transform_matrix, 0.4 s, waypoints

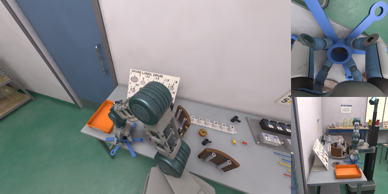R 279 408 38, 0 0 -100, 39 92 0, 48, tips 0 -34 156, 34 0 156, 0 33 156, -33 0 157. Base. Camera 18 186 740, 68 20 -71, 28 -96 0
matrix: -0.919 0.393 -0.001 0.279 0.393 0.919 -0.004 0.408 0.000 -0.005 -1.000 0.038; gripper: 0.048; thumb: 0.000 -0.034 0.156; index: 0.034 0.000 0.156; middle: 0.000 0.033 0.156; ring: -0.033 0.000 0.157
base: 0.000 0.000 0.000

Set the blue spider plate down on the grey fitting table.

matrix: -0.920 0.393 0.000 0.279 0.393 0.920 -0.001 0.408 0.000 -0.001 -1.000 0.027; gripper: 0.041; thumb: 0.000 -0.035 0.156; index: 0.035 0.000 0.156; middle: 0.000 0.034 0.156; ring: -0.034 0.000 0.157
